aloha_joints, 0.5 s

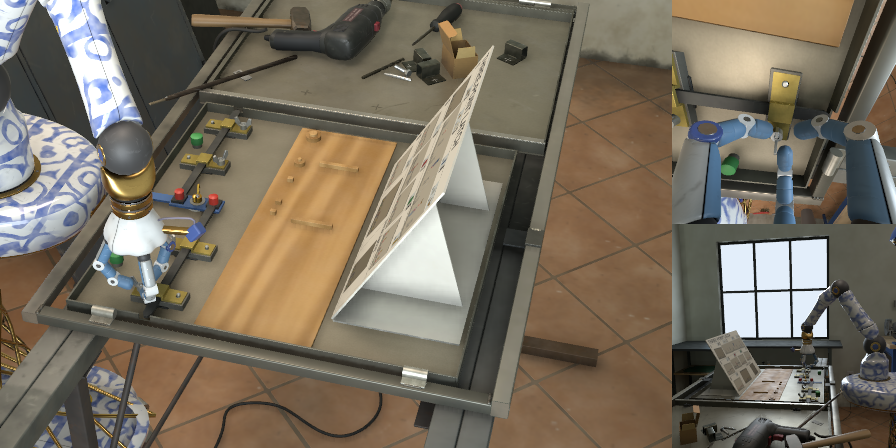R joints 7 26 -27 115 17 43 67, 416 -200 927, 0 0 -100, -36 -93 0, 26, tips 0 -22 133, 18 10 133, -17 11 133. Torso joints 543. Base. Camera 1015 -1361 2024, -20 77 -61, 97 26 1
[0.114, 0.450, -0.479, 2.012, 0.301, 0.750, 1.167, 0.18, 0.000, -0.022, 0.133, 0.018, 0.010, 0.133, -0.017, 0.011, 0.133, 0.543, 0.000, 0.000, 0.000]

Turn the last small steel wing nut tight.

[0.100, 0.364, -0.489, 1.973, 0.224, 0.859, 1.119, 0.28, 0.000, -0.028, 0.133, 0.025, 0.014, 0.132, -0.024, 0.014, 0.133, 0.543, 0.000, 0.000, 0.000]
